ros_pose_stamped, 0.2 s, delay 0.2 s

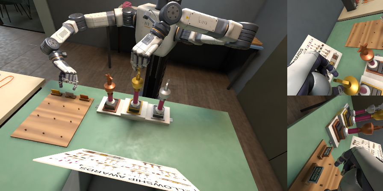R 655 -238 869, 54 19 -82, -33 94 0, 38, tips 15 10 124, 15 83 126, 6 44 74, -10 40 66, -21 39 59. L 552 134 1094, 0 0 -100, -93 37 0, 11, tips 15 -28 125, 16 -65 126, 7 -43 73, -9 -40 64, -21 -39 59. Base. Camera 1009 351 1417, -67 -26 -69, -46 88 12
right_pose: {position: {x: 0.6549, y: -0.2383, z: 0.8695}, orientation: {x: -0.162, y: 0.940, z: 0.052, w: 0.295}}
right_gripper: {position: 0.0379}
right_thumb: {thumb_x: 0.0150, thumb_y: 0.0103, thumb_z: 0.1244}
right_index: {index_x: 0.0147, index_y: 0.0829, index_z: 0.1256}
right_middle: {middle_x: 0.0061, middle_y: 0.0435, middle_z: 0.0741}
right_ring: {ring_x: -0.0096, ring_y: 0.0402, ring_z: 0.0660}
right_little: {little_x: -0.0210, little_y: 0.0393, little_z: 0.0595}
left_pose: {position: {x: 0.5516, y: 0.1344, z: 1.0940}, orientation: {x: 0.562, y: -0.827, z: 0.000, w: 0.002}}
left_gripper: {position: 0.0106}
left_thumb: {thumb_x: 0.0148, thumb_y: -0.0284, thumb_z: 0.1247}
left_index: {index_x: 0.0157, index_y: -0.0646, index_z: 0.1255}
left_middle: {middle_x: 0.0065, middle_y: -0.0433, middle_z: 0.0729}
left_ring: {ring_x: -0.0094, ring_y: -0.0395, ring_z: 0.0644}
left_little: {little_x: -0.0214, little_y: -0.0392, little_z: 0.0585}
base: {forward: 0.0000, left: 0.0000, turn_left: 0.000}

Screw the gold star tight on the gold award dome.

right_pose: {position: {x: 0.6549, y: -0.2386, z: 0.8694}, orientation: {x: -0.161, y: 0.940, z: 0.052, w: 0.295}}
right_gripper: {position: 0.0380}
right_thumb: {thumb_x: 0.0146, thumb_y: 0.0102, thumb_z: 0.1244}
right_index: {index_x: 0.0147, index_y: 0.0831, index_z: 0.1257}
right_middle: {middle_x: 0.0061, middle_y: 0.0435, middle_z: 0.0740}
right_ring: {ring_x: -0.0096, ring_y: 0.0403, ring_z: 0.0653}
right_little: {little_x: -0.0215, little_y: 0.0394, little_z: 0.0591}
left_pose: {position: {x: 0.5523, y: 0.1335, z: 1.0941}, orientation: {x: 0.879, y: -0.476, z: 0.000, w: 0.001}}
left_gripper: {position: 0.0104}
left_thumb: {thumb_x: 0.0151, thumb_y: -0.0287, thumb_z: 0.1248}
left_index: {index_x: 0.0155, index_y: -0.0647, index_z: 0.1255}
left_middle: {middle_x: 0.0065, middle_y: -0.0434, middle_z: 0.0736}
left_ring: {ring_x: -0.0096, ring_y: -0.0405, ring_z: 0.0657}
left_little: {little_x: -0.0212, little_y: -0.0392, little_z: 0.0591}
